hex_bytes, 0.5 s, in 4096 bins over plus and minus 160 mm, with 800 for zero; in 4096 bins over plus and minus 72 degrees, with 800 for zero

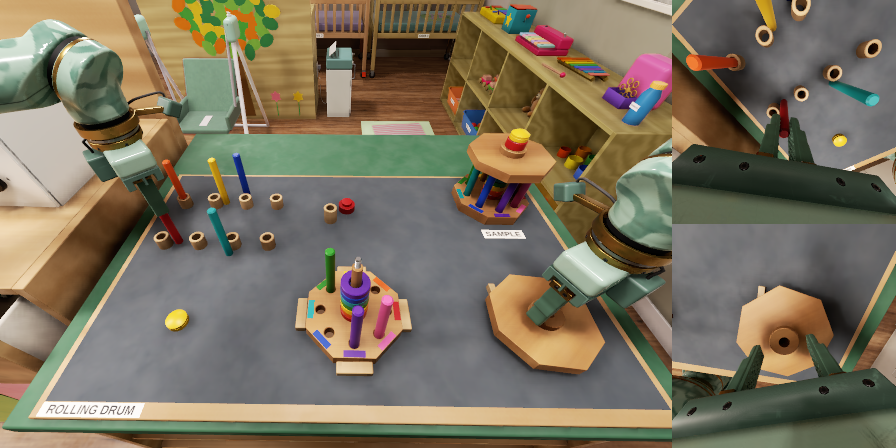R 302 367 196, -1 100 0, 91 0 41, 60. L -295 329 357, 0 100 0, 67 0 -75, 13. Base. Head 0 46. Camera 441, 0 73 69, 100 0 0

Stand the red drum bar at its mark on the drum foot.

800800800800800800736AB3A0453F800800800FFF800800800800800
